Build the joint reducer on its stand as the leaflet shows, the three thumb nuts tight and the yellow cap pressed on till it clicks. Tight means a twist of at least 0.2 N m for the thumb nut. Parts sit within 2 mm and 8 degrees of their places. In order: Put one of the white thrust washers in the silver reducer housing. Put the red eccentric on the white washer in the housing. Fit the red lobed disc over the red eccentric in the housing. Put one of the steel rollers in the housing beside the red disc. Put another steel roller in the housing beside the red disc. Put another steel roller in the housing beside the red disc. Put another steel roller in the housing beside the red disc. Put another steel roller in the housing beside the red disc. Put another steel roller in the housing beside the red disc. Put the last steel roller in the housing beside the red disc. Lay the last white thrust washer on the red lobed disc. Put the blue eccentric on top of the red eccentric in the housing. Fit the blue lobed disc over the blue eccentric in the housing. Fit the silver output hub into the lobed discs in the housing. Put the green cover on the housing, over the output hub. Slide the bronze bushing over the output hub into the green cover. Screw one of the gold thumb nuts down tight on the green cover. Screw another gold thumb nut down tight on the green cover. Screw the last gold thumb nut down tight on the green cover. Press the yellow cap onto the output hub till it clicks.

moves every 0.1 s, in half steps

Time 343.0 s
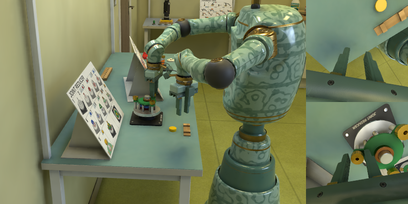C522 R504654648500600500471500404031e541586710 L532649579500600500579500561031e551584510

R502500500500388500500
R500498502500388500500
R500498500500388498500
R500498500498386498500
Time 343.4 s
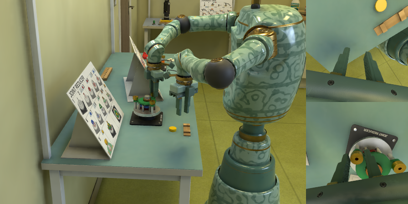C522 R504654648500600500550500414031e540581709 L532649579500600500579500561031e551584510

R500498500498386498500
R500498502500388500500
R502500502500388500500
R500498500498386498500
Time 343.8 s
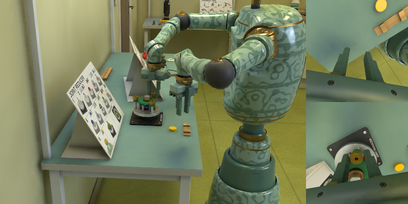C522 R504654649500600500598500479031e540577708 L532649579500600500579500561031e551584510

R500498500498388498500e499492496
R500498500500386498500
R502500500500388500500
R500500498500388500500
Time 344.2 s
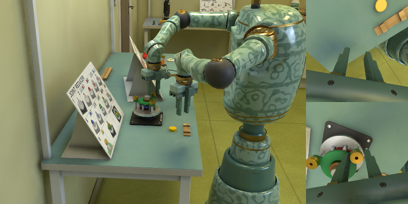C522 R504654648500600500581500558031e539575707 L532649579500600500579500561031e551584510

R500500498500386498500
R500498500500388498500
R500498500500388498500
R502498498498396498500
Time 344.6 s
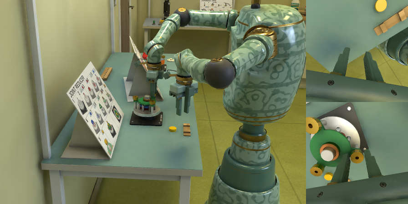C522 R504654648500600501512499599031e539572705 L532649579500600500579500561031e551584510

R500498500500432500500
R500500500500474500500
hold
hold
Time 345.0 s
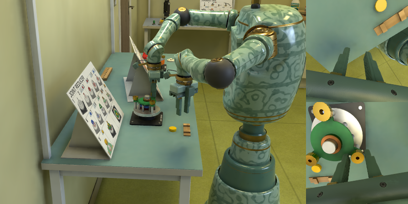C522 R504654648500600500492500600031e539571704 L532649579500600500579500561031e551584510

R502498500500540500470
R502498502500580500500
R502498502500602500500
R502498500502610502500
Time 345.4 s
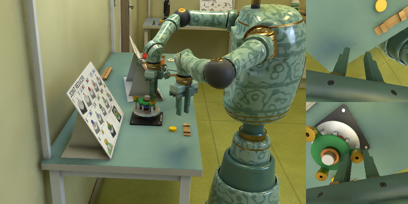C522 R504654648501600500548499588025e539572705 L532649579500600500579500561031e551584510

R502498500502612502500
R502498500500612502500e502518511
R502498500500614502500
R504498501500614502500
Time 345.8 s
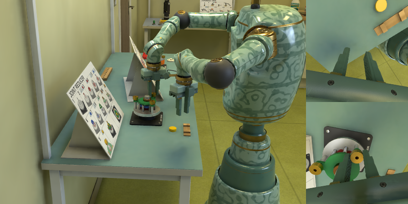C522 R504654648501600500597499524025e539576707 L532649579500600500579500561031e551584509

R504500501500612502500
R504500501500612502500
R504500501500614500500
R506500501500612500500
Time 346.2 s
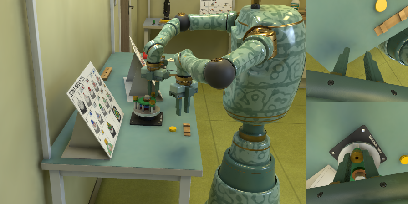C522 R504654648500600499583499444025e540579708 L532649579500600500579500561031e551584509

R506500501500612500500
R506500501502612500500
R506500501502614500500
R506500499500614500500
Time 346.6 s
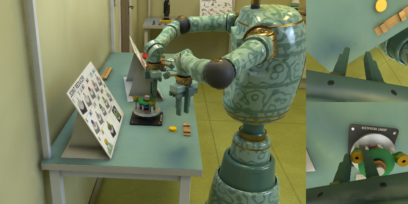C522 R503654649499600499515499401025e540582709 L532649579500600500579500561031e551584510

R506500499500612500500
R506500499500612500500
R506500499500612500500
R506500499500614500500e506530501
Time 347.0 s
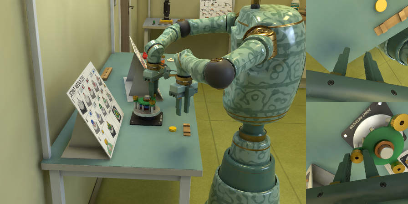C522 R503654649499600500437499422025e541586710 L532649579500600500579500561031e551584510

R507500497500614500500
R505500497500614500500
R505500497500612500500
R505500497500612502500
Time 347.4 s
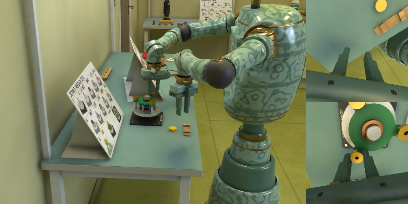C522 R504654649500600501400500494025e542592709 L532649579500600500579500561031e551584510

R505500497500612502500
R505500497498614502500
R503498496500612502500
R502498498500604502500
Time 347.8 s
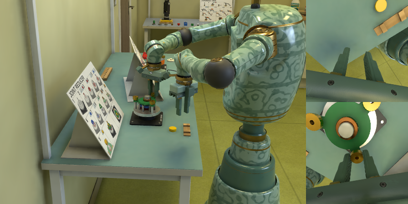C522 R504654649500600501428499570025e544598709 L532649579500600500579500561031e551584510

R502498498500566500500
R502498498500524500500
hold
hold
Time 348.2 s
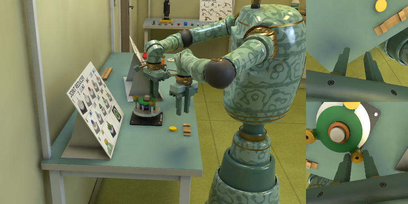C522 R504654649500600501443499582025e544600709 L532649579500600500579500561031e551584510

R503498496500462500510
R503500496500420500506
R502500498498394500500
R502498500498384498500
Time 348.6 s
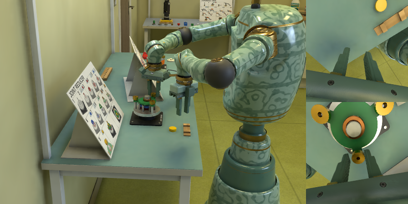C522 R504655648500600500407500537031e543597709 L532649579500600500579500561031e551584510

R502498500500380498500
R502498500500380500500
R502498500498380500500
R500498502498378498500
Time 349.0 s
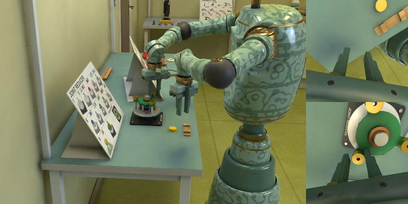C522 R504654648500600500412499452031e542590710 L532649579500600500579500561031e551584510

R500500502500380498500
R502500500500378500500
R502498500498380500500
R500498500498380500500e496484499
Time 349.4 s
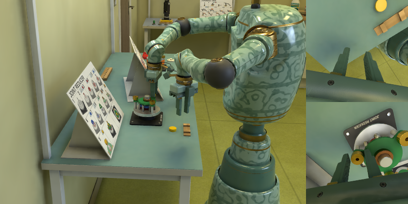C522 R504655649500600499483499402031e541585710 L532649579500600500579500561031e551584510

R500498500500380498500
R500498500500380498500
R500498500500382500500
R502500502498378500500
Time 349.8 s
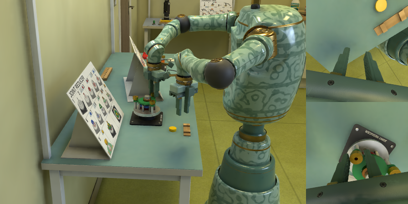C522 R504655648500600500565500424031e540581709 L532649579500600500579500561031e551584510

R502498502498378498500
R500498500500380498500
R498498500500380500500
R500500500500380500500
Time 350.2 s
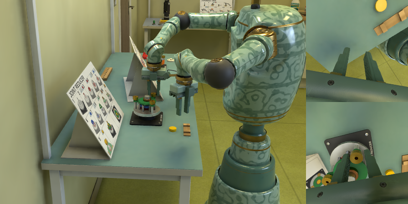C522 R504655648500600500600500503031e540577707 L532649579500600500579500561031e551584510

R502498500498380498500
R500498498498380498500
R500500500500378498500
R500498500500386500500
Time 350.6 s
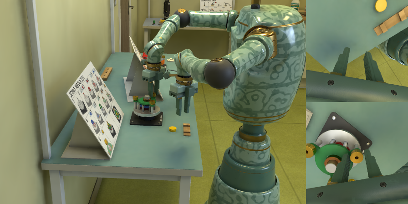C522 R504655648500600500561499579031e539573706 L532649579500600500579500561031e551584510

R502498500500430500500
R500498500500474500500
R500500500
hold
hold
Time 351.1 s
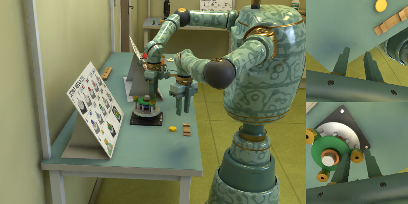C522 R504655648500600500543500590031e539572705 L532649579500600500579500561031e551584510

hold
R502498500500538500469
R502498500500580500500
R500500500500604500500
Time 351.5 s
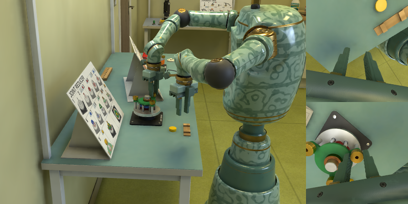C522 R504654648501600500573499568025e539573706 L532649579500600500579500561031e551584509

R502500502500614502500e502522511
R502500502502620502500
R504500503502622500500
R504500503500622500500
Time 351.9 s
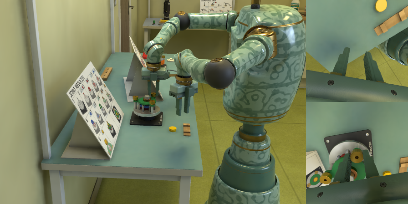C522 R504654648501600500599499488025e540577707 L532649579500600500579500561031e551584509

R504500503500620502500
R505500503502622502500
R506500501502620500500
R508500502500620500500
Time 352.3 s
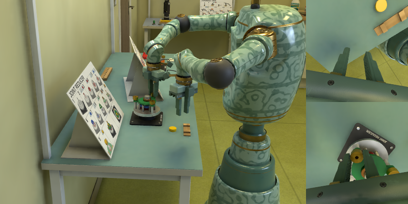C522 R503654648500600499552500415025e540580709 L532649579500600500579500561031e551584510

R508500502500620500500
R508500500500620500500
R508500500500622498500
R508500500500620498500
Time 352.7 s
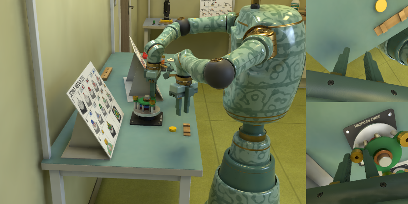C522 R503654649499600500467499406025e541585710 L532649579500600500579500561031e551584510

R509500498500620500500
R507500497500620500500
R507500497500620500500
R507500497498620500500
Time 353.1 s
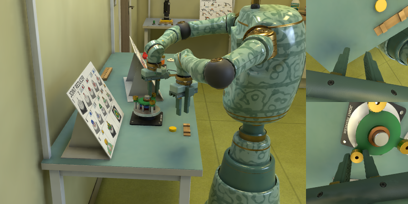C522 R503655649499600501406499466025e542589710 L532649579500600500579500561031e551584510

R505500497498622500500
R505500497498620500500e507536495
R503500496500620500500
R503500496500622502500
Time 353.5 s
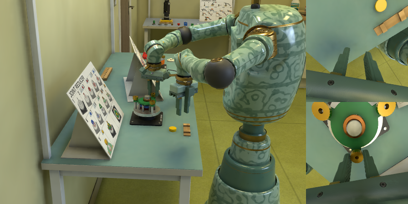C522 R504655649500600501414500551025e543596709 L532649579500600500579500561031e551584510

R503500496500612502500
R503500496500572502500
hold
hold
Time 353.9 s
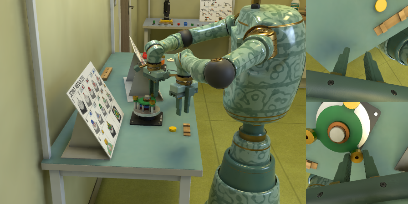C522 R504655649500600501444499583025e544600709 L532649579500600500579500561031e551584510

hold
R501500496498460500510
R500500498498420500506
R500498500500394500500
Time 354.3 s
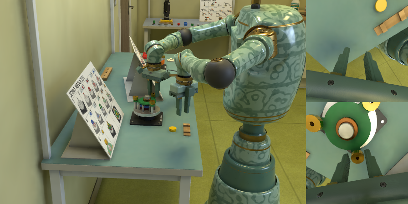C522 R504655649500600500417500556031e544598709 L532649579500600500579500561031e551584510

R502498500500384500500
R502498500500380500500
R502498500500380498500
R502498500500380498500
